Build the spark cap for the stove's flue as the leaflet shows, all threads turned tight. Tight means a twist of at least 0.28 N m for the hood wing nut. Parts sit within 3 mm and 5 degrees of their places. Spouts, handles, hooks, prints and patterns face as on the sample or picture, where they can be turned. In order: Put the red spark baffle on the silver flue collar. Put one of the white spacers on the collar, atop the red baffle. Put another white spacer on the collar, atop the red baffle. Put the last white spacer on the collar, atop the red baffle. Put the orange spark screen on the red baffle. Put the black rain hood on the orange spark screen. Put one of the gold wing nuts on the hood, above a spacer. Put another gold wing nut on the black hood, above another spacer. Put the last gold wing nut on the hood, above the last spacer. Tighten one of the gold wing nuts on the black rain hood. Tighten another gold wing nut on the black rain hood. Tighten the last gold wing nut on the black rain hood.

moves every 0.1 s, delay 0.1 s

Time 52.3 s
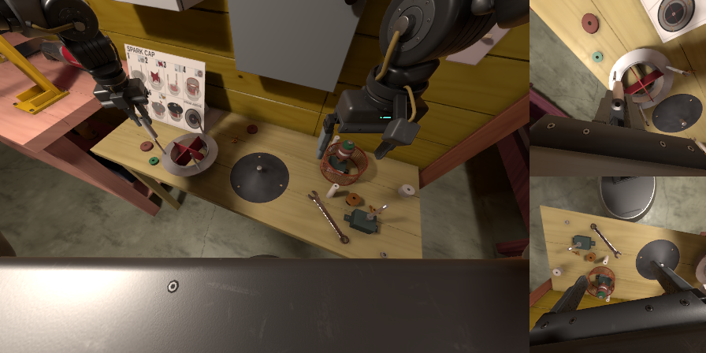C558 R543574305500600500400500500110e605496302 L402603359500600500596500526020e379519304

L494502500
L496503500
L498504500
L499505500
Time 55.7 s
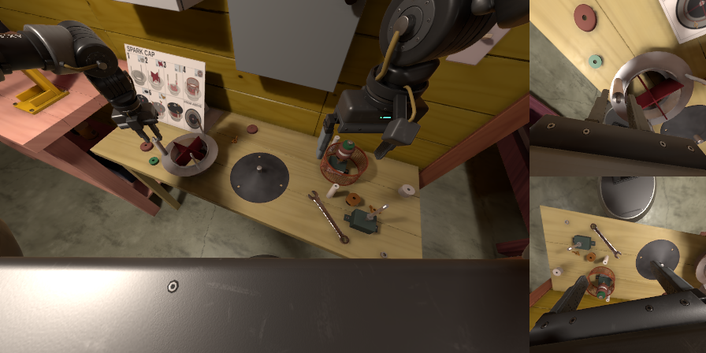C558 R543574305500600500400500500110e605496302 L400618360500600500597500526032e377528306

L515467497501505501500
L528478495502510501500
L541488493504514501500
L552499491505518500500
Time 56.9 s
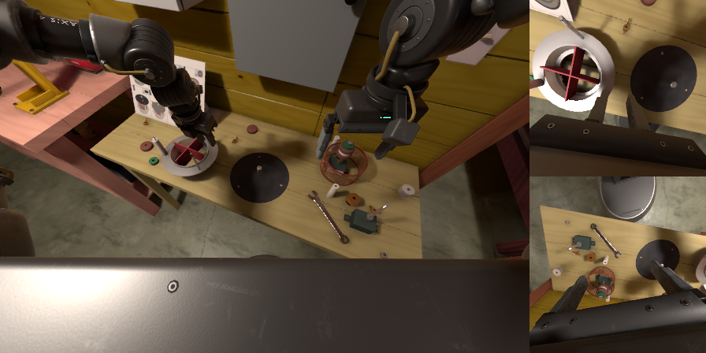C558 R543574305500600500400500500110e605496302 L458616349508598518591500458032e401522319

L563511488505521497500e537509516
L562510488505521496500e539512515
L562511488505521496500e539511513
L555510489504519496500e535511510
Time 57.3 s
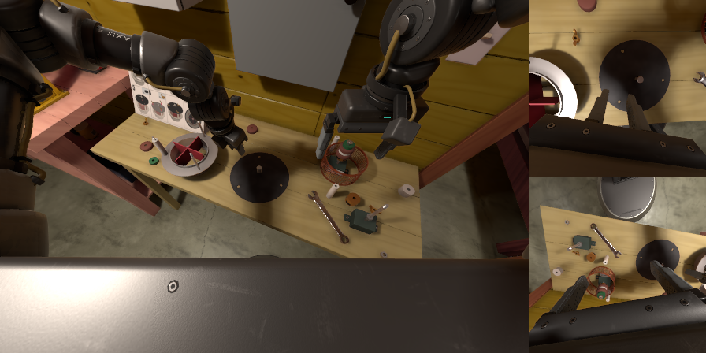C558 R543574305500600500400500500110e605496302 L483621345517596520575500434032e416526325

L547508491503516496500
L534505493502511497500
L522504495501507498500
L511501498
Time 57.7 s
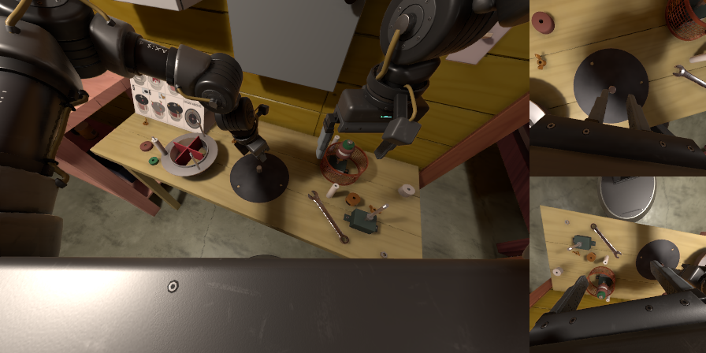C558 R543574305500600500400500500110e605496302 L498623342524595520563500422032e426529327

hold
hold
hold
B500500495
B500500482
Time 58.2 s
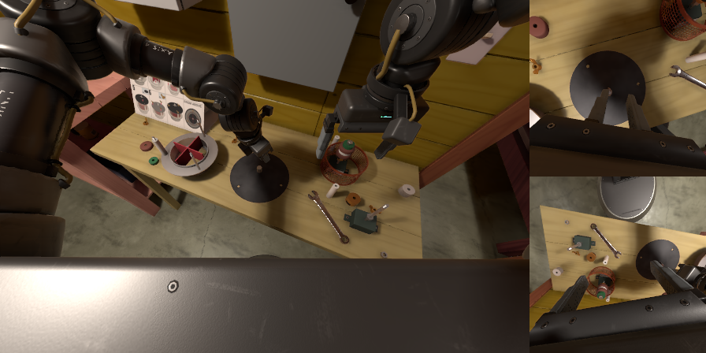C558 R543574305500600500400500500110e606496301 L499623342525595520562500422032e427530327

B500500464
R502500499 L502500499501501500500 B500500449
L503500499 B500500440
R502500499 B500500438
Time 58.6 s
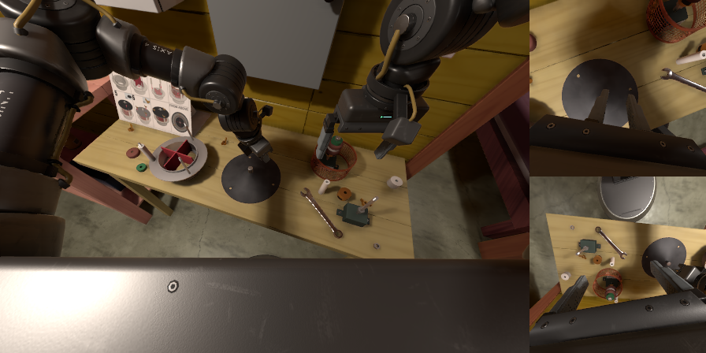C558 R543574305500600500400500500110e608496299 L499623342525595520562500421032e429530329

B500500445
B500500457
B500500474
L498500500
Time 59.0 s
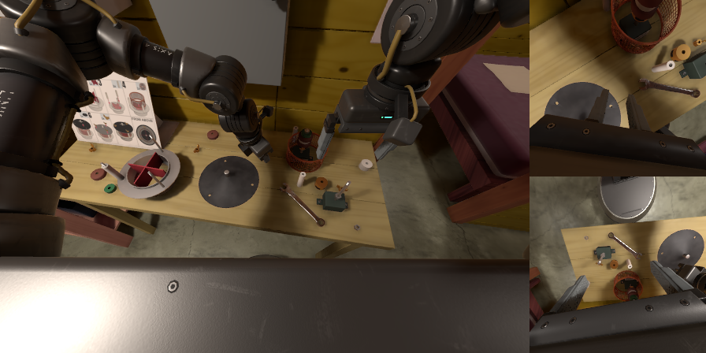C558 R543574305500600500400500500110e605496301 L499623342525595520562500421032e427530328

R498500501
L498500500
L499500500
hold
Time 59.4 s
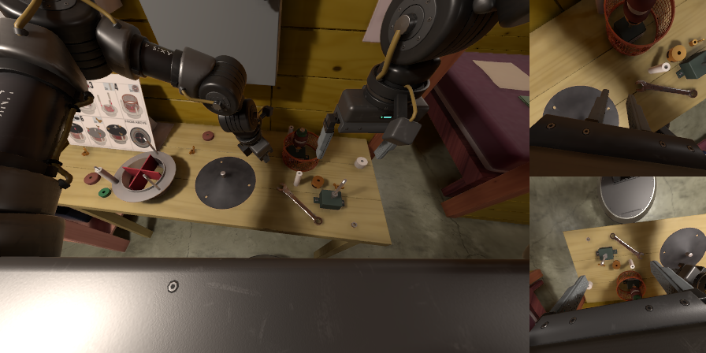C558 R543574305500600500400500500110e606496302 L499623342525595520562500421032e426530327

hold
hold
hold
L507499498500502499518
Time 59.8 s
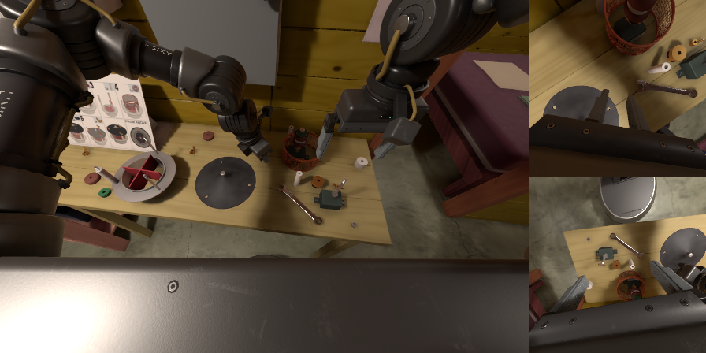C558 R543574305500600500400500500110e605496302 L499623342525595520562500421032e426530327

L516497496501505499500
L529494494502510498500
L540492492502513497500
L548490490502516496500
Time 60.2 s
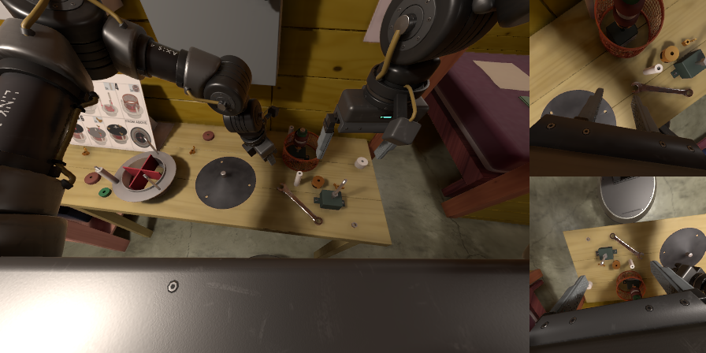C558 R543574305500600500400500500110e605496302 L506622340529594519554500416050e432530328

L552490488502517496500
L545491489502515496500
L536495491501512497500e524499498
L526506494501509497500
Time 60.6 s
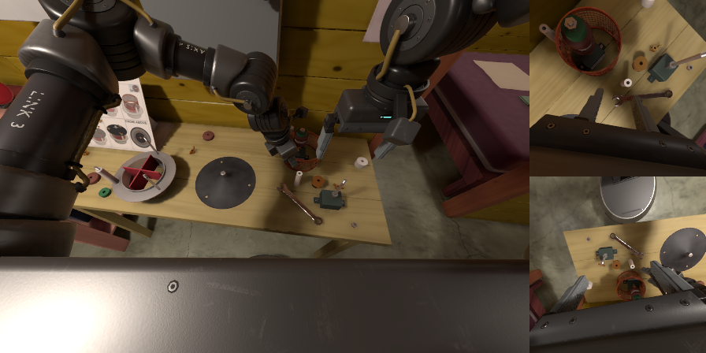C558 R543574305500600500400500500110e605496302 L525618336537592514535500406050e443530327

L519518496501506498500
L512530498500504498500
L507535499
L503531499
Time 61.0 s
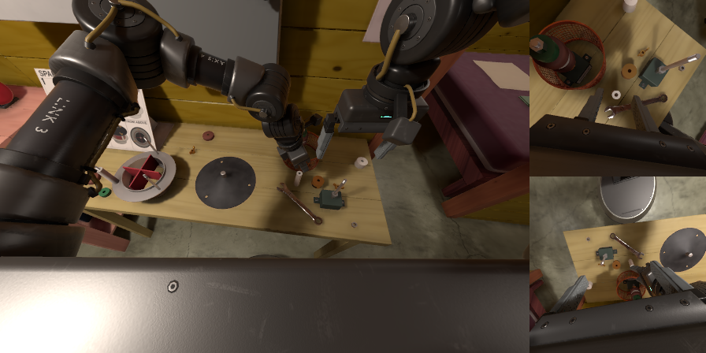C558 R543574305500600500400500500110e605496302 L532626335540591511527500404050e448538328

L501521499
L500511499501500500500
L500505500
hold
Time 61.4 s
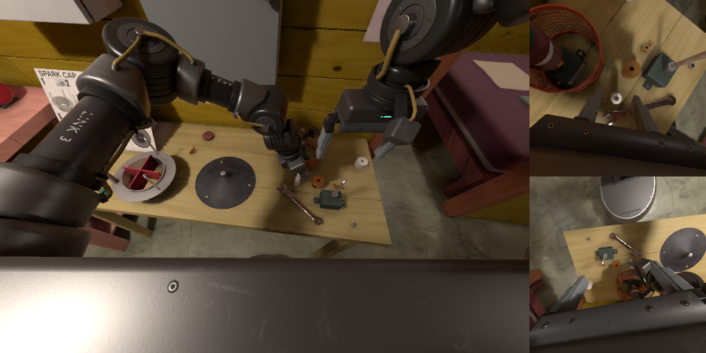C558 R543574305500600500400500500110e605496302 L533634335541591512527500404050e449543329

hold
hold
L499506500
L499513500
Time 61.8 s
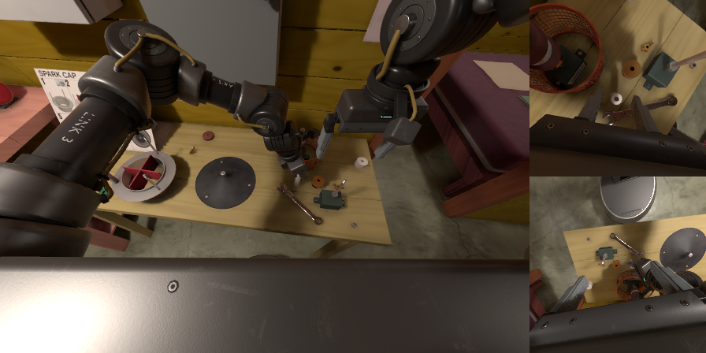C558 R543574305500600500400500500110e605496302 L533636335541591512527501404050e449544329

L500518501
L500519501
L500515500
L500510499
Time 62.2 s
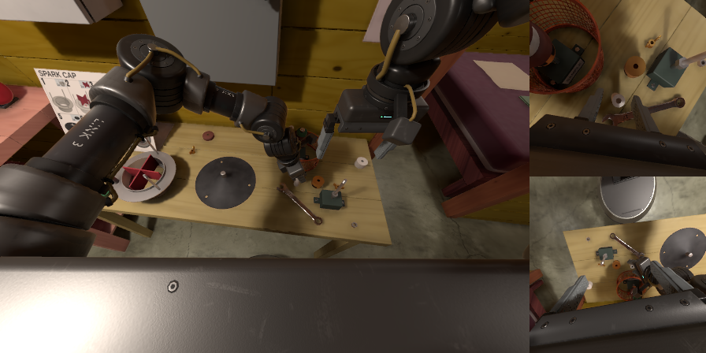C558 R543574305500600500400500500110e605496301 L533642335541591512527500404050e450549329

L500504500
hold
hold
L500500500500500500467
hold
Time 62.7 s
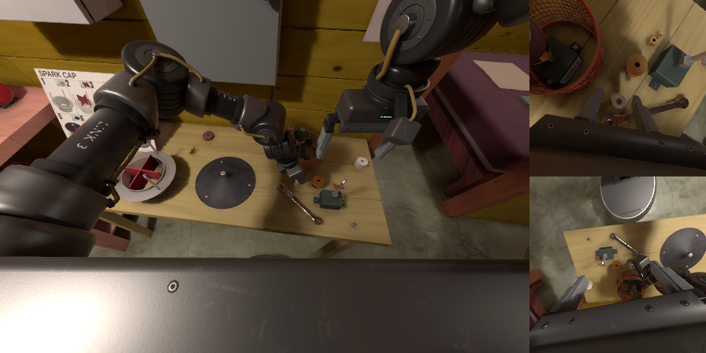C558 R543574305500600500400500500110e605496302 L533643335541591512527501404050e450550329

hold
hold
hold
hold
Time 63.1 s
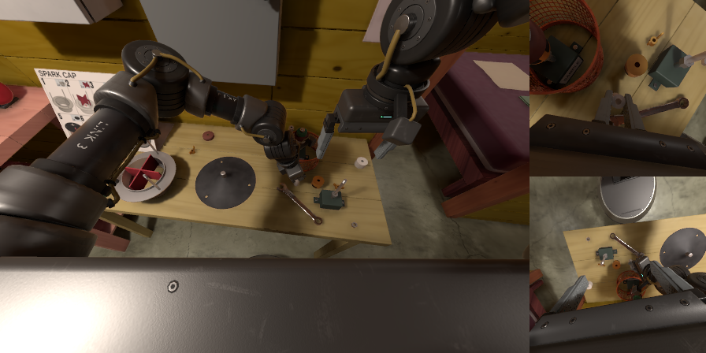C558 R543574305500600500400500500110e605496302 L533643335541591512527501404020e450550329

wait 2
L500491500
L499480500
L499464500
L497453499500499500500e495461497
L494443499500496500500e492454495
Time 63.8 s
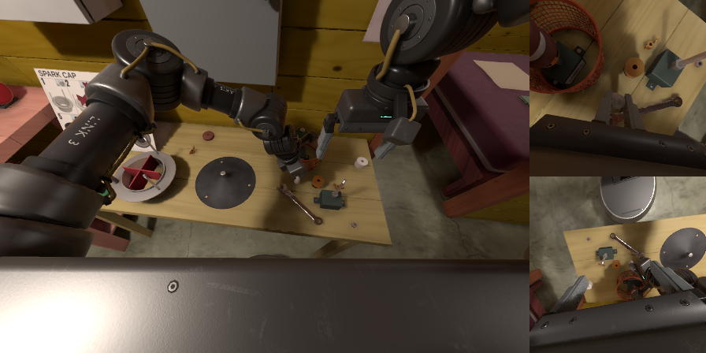C558 R543574305500600500400500500110e605496301 L532633335541590512527501404020e448541329

L490439498499494500500
L483440498499490500500
L475444498500485500500
L464455497500478500500
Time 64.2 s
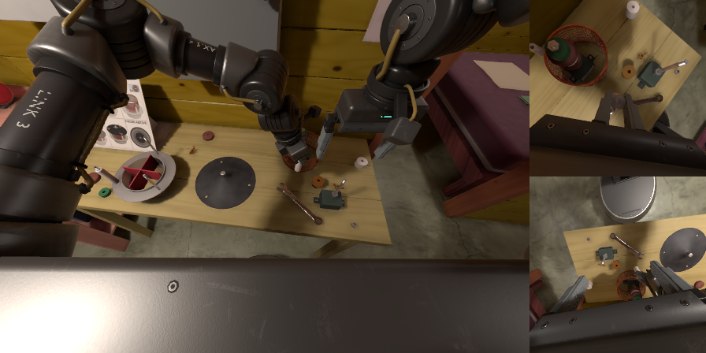C558 R543574305500600500400500500110e605496302 L527610334539591516537500407020e441523326

L455468497500472500500
L446482497499466500500e476472489
L438492497500461500500e479474488
L433498496499458501500e483476488
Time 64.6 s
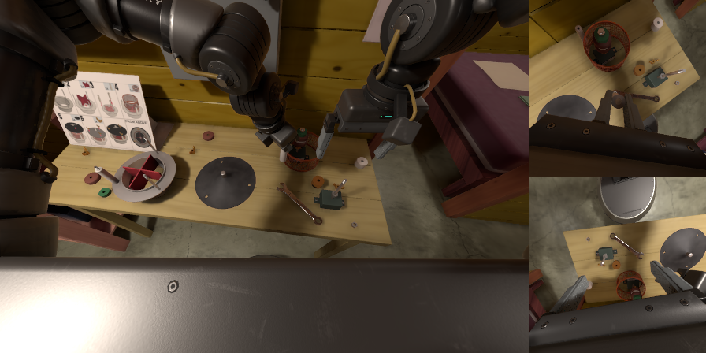C558 R543574305500600500400500500110e605496302 L509599333531590530570500429020e431511321

L432499496499457501500e487479488
L432499497499456501500e490479488
L431500498499454501500e493474485
L431500498499453501500e494473483
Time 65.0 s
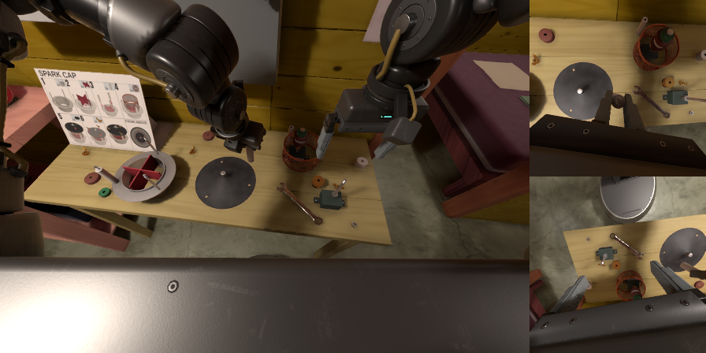C558 R543574305500600500400500500110e605496302 L483598331509591541598499479020e426503316

L430499497499452501500e490478484
L431499494499454500500e482487488
L431499492499456500500e475492490
L432499490500458500500e471494489
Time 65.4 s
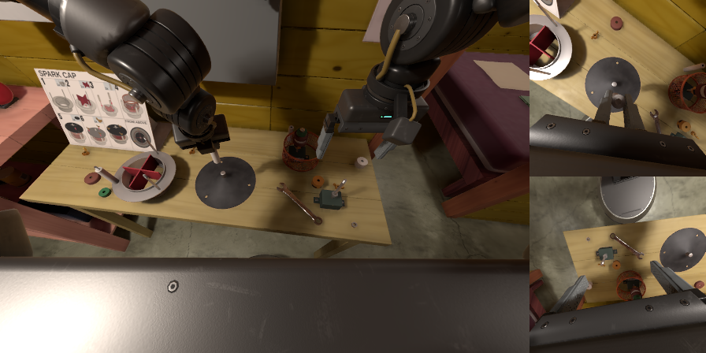C558 R543574305500600500400500500110e605496302 L456598330484591538592499540020e419496311

L432499488500460501500e472489484
L434499485500463501500e470490482
L436499483500465501500e465495483
L439502483500467501500e461503486
